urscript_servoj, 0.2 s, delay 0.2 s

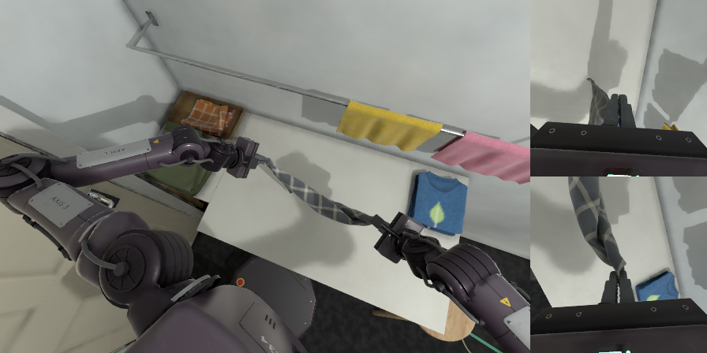R joints 96 32 -116 109 -45 -13 59, 482 -26 277, 27 30 -91, 93 17 34, 3. L joints 95 113 -121 132 -36 -17 20, 377 363 285, 53 -13 -84, 83 29 48, 2. Torso joints 932. Base. Camera 229 96 988, 16 29 -94, 72 -68 -9
servoj([1.6810, 0.5522, -2.0297, 1.8954, -0.7801, -0.2257, 1.0368]) # right
rq_move(247) # right
servoj([1.6613, 1.9663, -2.1170, 2.3030, -0.6231, -0.3012, 0.3478]) # left
rq_move(250) # left
set_torso([0.932])
set_base([0.000, 0.000, 0.0000])

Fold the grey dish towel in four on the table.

servoj([1.6822, 0.5911, -2.0356, 1.9188, -0.7729, -0.2371, 1.0290]) # right
rq_move(253) # right
servoj([1.6637, 1.9243, -2.1212, 2.3020, -0.6211, -0.3124, 0.3719]) # left
rq_move(255) # left
set_base([0.000, 0.002, 0.0154])
